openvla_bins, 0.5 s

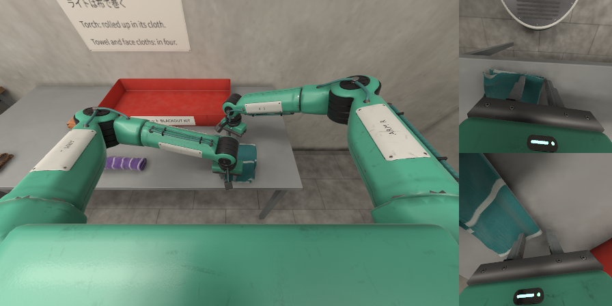R 20 -63 775, 2 61 79, -83 -43 36, 44. L -5 102 659, 1 53 85, -99 -10 8, 44. Base. Head 0 55. Camera 626, 0 -57 -82

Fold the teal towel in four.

128 133 135 128 128 128 102 128 133 135 128 128 128 101 128 128 128 128 128
